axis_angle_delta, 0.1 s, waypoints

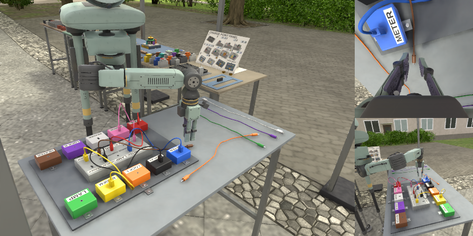R 661 229 65, 0 0 -100, -100 -6 0, 25. Base. Camera 1501 -171 628, -82 34 -46, 37 93 3

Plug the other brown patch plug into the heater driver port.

position: -0.1 -0.1 -2.2; rotation: 0.00 0.00 1.00 8.2
base: 0.0 0.0 0.0
